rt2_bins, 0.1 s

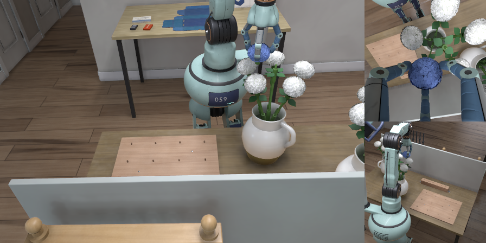R 372 30 486, -1 -1 -100, 82 57 -1, 65, tips 0 -40 147, 35 21 147, -35 20 147. Base. Camera 1233 -304 930, -78 6 -63, 13 99 -6

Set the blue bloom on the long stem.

0 130 142 129 128 128 127 164 128 128 128 128 128 128 128 128 128 128 128 128
